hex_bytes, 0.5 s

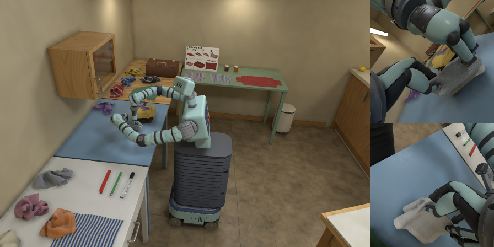R -334 1136 1777, 4 91 40, -10 41 -91, 4, tips 13 31 103, 18 48 105, 5 49 106. L -417 1134 1791, 7 89 45, -13 46 -88, 3, tips 13 -27 104, 18 -44 106, 3 -42 106. Base. Camera 1227, 3 54 84, 100 -5 0

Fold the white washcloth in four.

7F09B084188A80B803FFF8008008008008008008007F27FA8069AC82184B8007FEFFF800800800800800800800800800800800800
